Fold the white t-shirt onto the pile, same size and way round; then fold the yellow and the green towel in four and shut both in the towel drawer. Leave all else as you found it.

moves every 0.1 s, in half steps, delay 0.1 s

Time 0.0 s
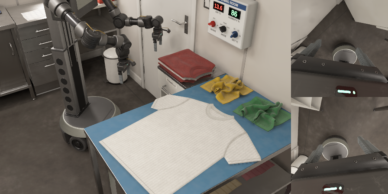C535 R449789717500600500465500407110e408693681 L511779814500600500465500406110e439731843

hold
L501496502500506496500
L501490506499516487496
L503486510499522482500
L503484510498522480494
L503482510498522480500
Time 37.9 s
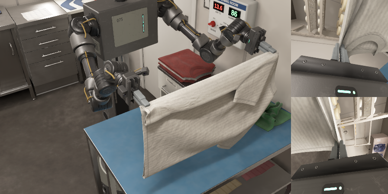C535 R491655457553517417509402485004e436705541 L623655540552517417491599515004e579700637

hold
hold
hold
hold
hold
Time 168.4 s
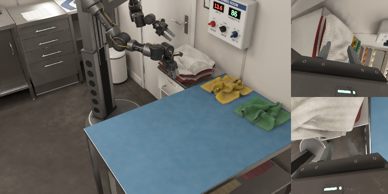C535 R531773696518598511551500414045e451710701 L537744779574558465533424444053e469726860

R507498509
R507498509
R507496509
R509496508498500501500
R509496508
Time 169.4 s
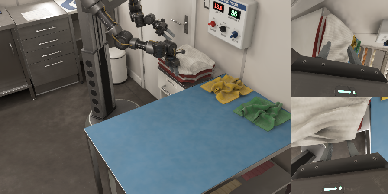C535 R535771699518598510550500414045e454708703 L537744779574558465533424444053e469726860

R506492505
R506492505
R506492505
R506492505
R509496505
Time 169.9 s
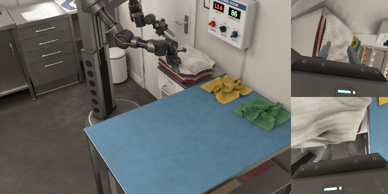C535 R537769701518598510550500414042e456707704 L537744779574558465533424444053e469726860

R509498505
R509498505500500500503
R509498505
R512498506
R511498507500500500497
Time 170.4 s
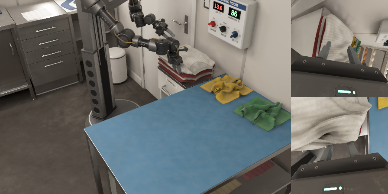C535 R539768702518598510550500414045e458705704 L537744779574558465533424444053e469726860

R509498505
R508498504
hold
hold
hold
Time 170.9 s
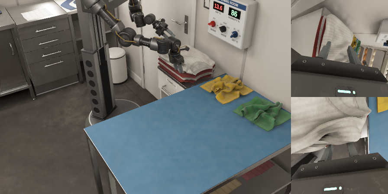C535 R541768703518598510550500414042e460704704 L537744779574558465533424444053e469726860

hold
R500500500500500500503
hold
hold
R500500500500500500497
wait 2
R493498498
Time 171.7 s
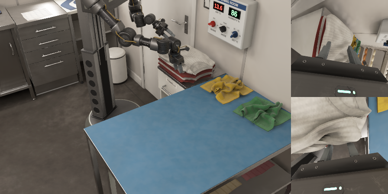C535 R541768703517598510550500414042e460704704 L537744779574558465533424444053e469726860

R484498492502500499504
R479496489
R476496486
R474494483
R472494484
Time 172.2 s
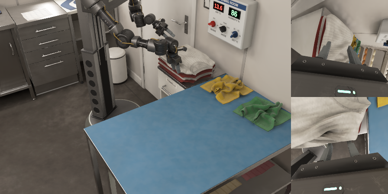C535 R536767700518598511551500414046e456707704 L537744779574558465533424444053e469726860

R472494484498502497500
R472492484495502491504
R468492482494502489500
R466490483496504488505
R466488486495504487500
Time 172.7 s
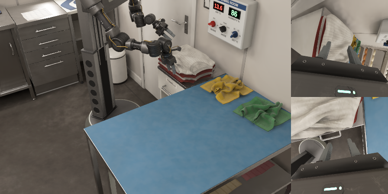C535 R528765695526596507548494413051e446714707 L537744779574558465533424444053e469726860

R465488487493504488500
R462488487494504489500
R459486486496504488503
R457486488495502487500
R457484488495502487500e457524536
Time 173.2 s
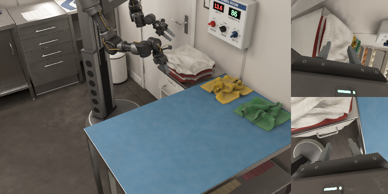C535 R519761692536593502544485412054e437720711 L537744779574558465533424444053e469726860

R455484487493504488500e458520550
R453484489494504489500e463516557
R465488491497502492500e475510540
R485494497e490506513
Re498502501
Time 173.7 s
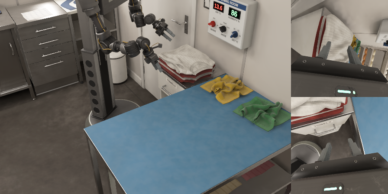C535 R508757690545589497540476412054e427725723 L537744779574558465533424444053e469726859

R500502497
R500502500500500500500
R500500500
hold
B500500499
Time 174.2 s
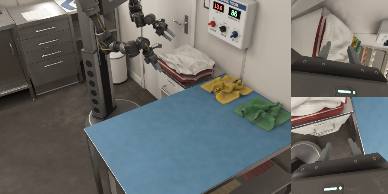C535 R508758689545589496540476412054e426725723 L537744779574558465533424444053e469726860

B500500492
B500500481
B500500468
R496500498 B500500457
L499498496 B500500448
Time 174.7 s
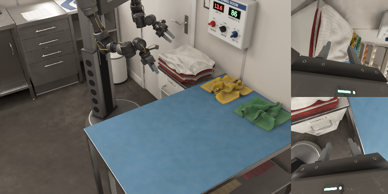C535 R501758683544589493534476409054e422725722 L536744770571558460529424442053e473726857

B500500440
R499500499500502500500 L499500499500502500500 B500500433
B500500428
B500500425
B500500424
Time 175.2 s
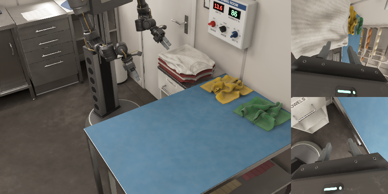C535 R468758663540589481507476403054e402725723 L526744737557558441512424436053e490726837

B500500425
B500500427
B500500433
B500500439
B500500447
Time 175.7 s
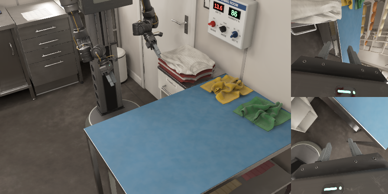C535 R432758653534589471481476405054e384725728 L507744709539558428494424435053e499726815

B500500456
R502498500 L502500500 B500500467
B500500479
B500500490
R504500501 L504500503500498500500 B507500498
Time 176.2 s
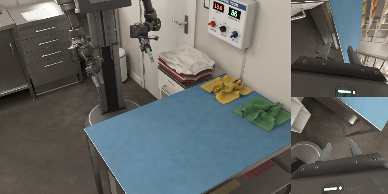C535 R416758652531589467470476407054e378725732 L498744699531558424487424436053e502726805

B520500501
B535500501
B547500500
B553500500
R501504494 L501502494 B553500500
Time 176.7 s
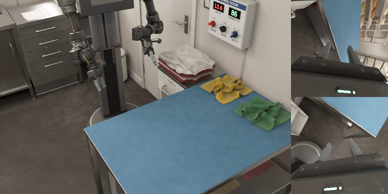C535 R424758633531589467471476407054e384725713 L505744681532558425488424436053e508726787

R500500502500498500500 B546500500
R497494508 B534500500
B519500500
hold
hold
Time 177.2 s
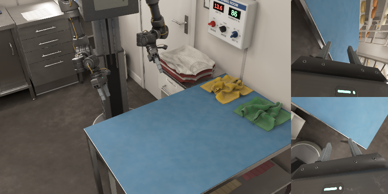C535 R430758618531590468471477407054e391725698 L511744665532558425488424436053e513726772

B500500500
B503500500
B504500500
B505500500
B505500500
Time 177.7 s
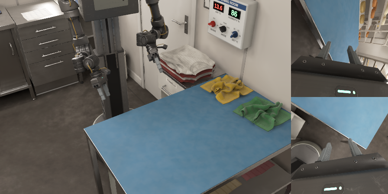C535 R430758617531590468471476407054e391725697 L511744664532558425488424436053e514726771

B506500500
B507500500
B508500500
B508500500
B509500500
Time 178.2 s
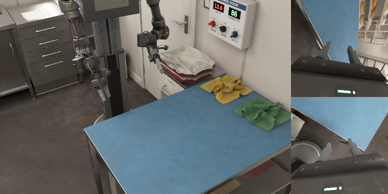C535 R431758614531589468471476407054e393725694 L512744661532558425488424436053e515726767

B509500500
B509500500
B510500500
B511500499
B510500499
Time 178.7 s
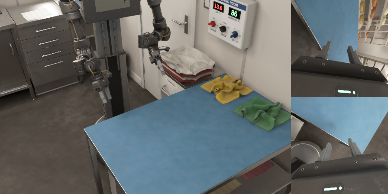C535 R433757609531589468471476407054e394725689 L514744656532558425488424436053e517726762

B510500500
B511500500
B511500500
B510500500
B510500500
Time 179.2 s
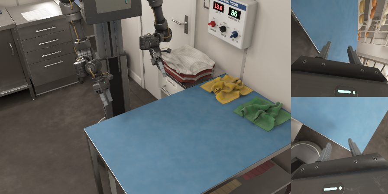C535 R435758603531589468471476407054e396725683 L516744651532558425488424436053e519726756

B510500500
B510500500
B509500500
B509500500
B508500500
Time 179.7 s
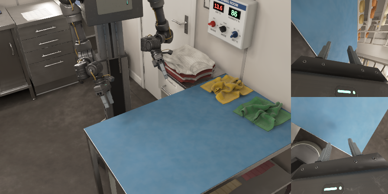C535 R437758599531589468471476407054e398725679 L518744646532558425488424436053e521726752

B507500500
B506500500
B506500500
B505500500
B504500500
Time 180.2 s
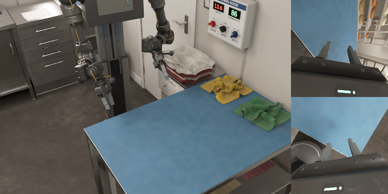C535 R438758595531589468471476407054e399725675 L519744642532558425488424436053e522726748

B504500500
hold
B502500500
hold
hold
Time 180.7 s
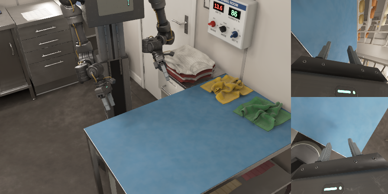C535 R438758594531589468471476407054e400725674 L519744641532558425488424436053e523726747

hold
hold
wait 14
B500500497
B500500487
B500500472
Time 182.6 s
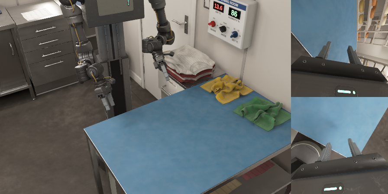C535 R438758594531589467471476407054e400725674 L519744641531558424487424436053e523726747

R496500499 B500500457
L496500499 B501500442
L496498502 B504500425
R498498504 B508501411
B507502413
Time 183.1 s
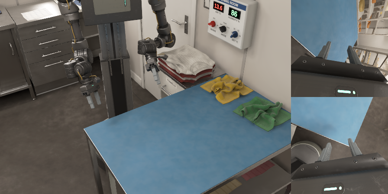C535 R407757598523589461452476416054e388725683 L497743627514557419474423441053e523726727

B500502428
B497502437
B495501449
B496501464
R504498499 L502500501 B497501480
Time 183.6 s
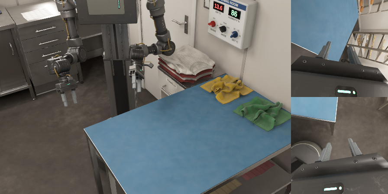C535 R379757606515589458435476428054e380725693 L473744614497558418462424448053e520726709

L504504493 B500501495
R504504493 B505501509
B513501521
B520501532
R501500496 L504502499 B527502540
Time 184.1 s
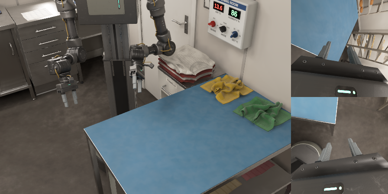C535 R386757598517589458439476424054e380725686 L479744612502557418465424446053e521726709

B533502548
R503502493 B538502554
B541502562
B542503567
R502500502 B542503569
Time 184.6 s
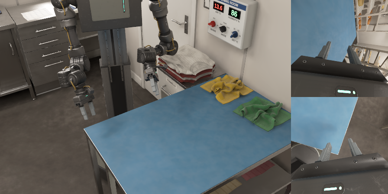C535 R421758568526589464459476412054e394725653 L508744605521558421479424439053e526726709

B542503566
B540502563
B535502556
L500498502 B530501548
B524501538
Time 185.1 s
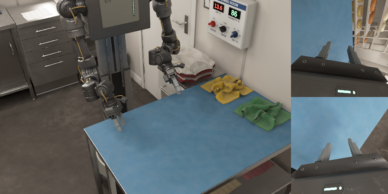C535 R463758549534590472482477404054e415725624 L538744605540558429495424435053e529726711

B517500526
R495498503 L497498501 B509500515
R493498502 L496498499 B505500505
B513500502
B529500502
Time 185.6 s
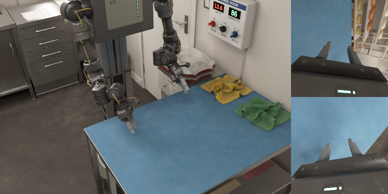C535 R473757545536589473487476404054e422725617 L545743605544557431498424435053e531726709

L504504495 B541500498
B544500496
B539500495
B526499495
B510499496
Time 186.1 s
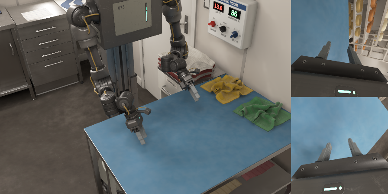C535 R485759525535590474487477404054e433725599 L557745585543558431499424435053e541726691

B500499505
B498499517
L502500501 B499499528
R508504495 B500499536
L506504496 B501499544
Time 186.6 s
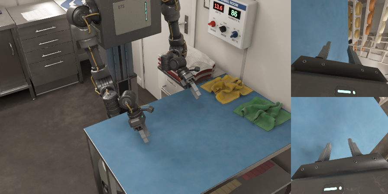C535 R493758529538589476493476403054e437725598 L561744593548558434503424435053e539726697

L501500503 B500499551
B500499557
B500499564
R502500501 B500499570
B499500573
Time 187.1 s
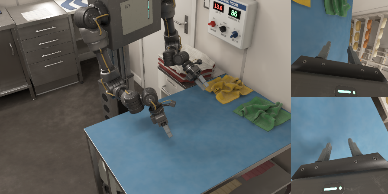C535 R519757539542589483513476404054e448725595 L572744616560558445515424437053e532726711

L502500501 B500500576
B500500578
R500498503 B500500580
B500500580
B500500578
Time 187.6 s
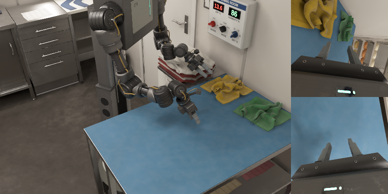C535 R556758565545589498543476413054e472725595 L582744655575558467535424445053e511726734

B500500577
B500500574
B500500570
B500500565
R499500498 L499500498 B500500558
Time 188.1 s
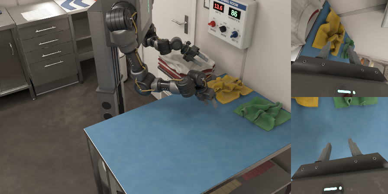C535 R579758596543589510566476428054e490725602 L579744690581558489549424457053e489726746

B500500550
B500500543
B500500534
R500498498 B500500526
L502500498 B500500517
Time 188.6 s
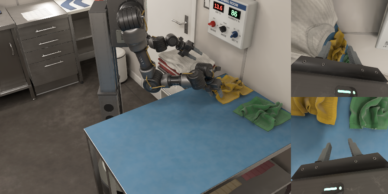C535 R588758615541589517576476439054e499725608 L573744708582558502555424465053e476726749

R500500498 B500500508
hold
hold
hold
hold
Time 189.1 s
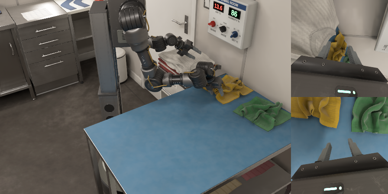C535 R589758616541589517577476440054e500725608 L573744709582558503555424466053e475726749

R505500505496492503500 L504502487507514503500
R512500510494486503500e520492521 L505502471514526508500
R516502511494482503500e524490520 L508504466516532509500
R514504512495482505500e530488511 L508504466516534509500
R512502510493482505500 L506506468518534509500
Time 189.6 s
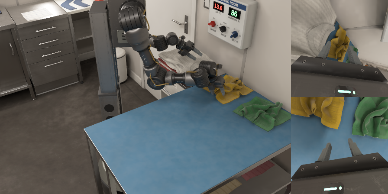C535 R591758618536591519584476451054e505723612 L574745702578562492550432447053e481725754

R512502512493482505500 L506506466516534509500
R512504512493482505500 L506506468516534509500
R512504512493482503500 L505506471516534509500
R512504510493482503500e518494499 L505508473516534509500
R510506510495482505500e515496503 L503508473516532509500
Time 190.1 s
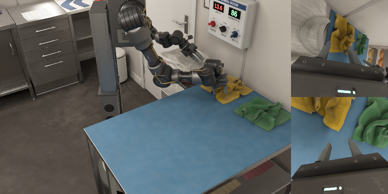C535 R594759621530594518592477467054e512720611 L576747695568570481535445424053e491720764

R510506510495482505500 L503510473516532509500
R512506510494482503500 L501510475514532510500
R512506508493484503500 L502514477516532511500
R512506510493482503500 L502516477516534511500
R512508510495482505500 L504514477516534511500
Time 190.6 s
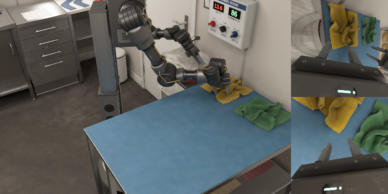C535 R597761624523596516597479484054e518718609 L578749689556579474515460410053e495724752

R510508510495482505500 L502516479516534511500
R510508510493482505500 L503516481518536509500e575486466
R510508510493482503500 L503518481518534509500e590470503
R510508512493482503500 L503518483518534511500e595458519
R512508512495482505500 L503518485518534511500e599448528
